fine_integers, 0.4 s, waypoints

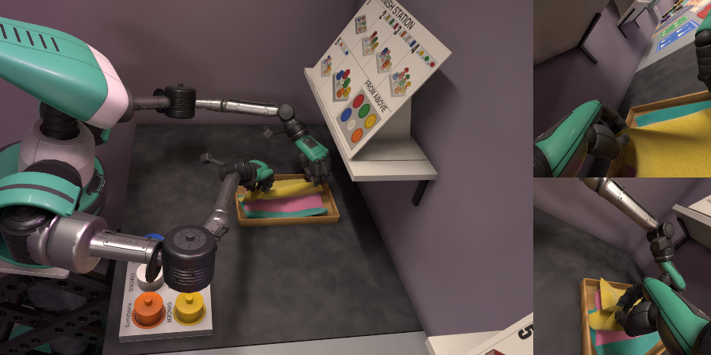R 533 144 850, 12 18 -98, 55 81 22, 0, tips 16 43 122, 21 58 125, 4 57 124, -12 54 122, -28 55 109. L 723 171 852, 20 -26 -94, -55 77 -33, 0, tips 16 -42 122, 22 -57 126, 5 -57 124, -13 -51 122, -28 -53 109. Base. Camera 387 -817 1694, 14 76 -64, 99 -11 10
53332,14363,84976,9017,29248,3275,0,1611,4314,12179,2063,5800,12527,431,5747,12441,-1237,5355,12154,-2789,5506,10937,72326,17090,85175,-9121,28444,-4790,0,1624,-4230,12188,2152,-5656,12556,461,-5720,12428,-1257,-5118,12186,-2772,-5295,10922,0,0,0

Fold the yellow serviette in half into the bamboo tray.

53283,12285,83855,9027,29363,2952,38,1729,5511,11639,2008,4655,12104,449,5326,12258,-1228,5279,12122,-2773,5590,10939,72284,15990,84062,-9195,28675,-4159,0,1714,-5535,11582,2031,-4380,12051,473,-5294,12229,-1255,-5098,12180,-2764,-5292,10923,12,-1,0
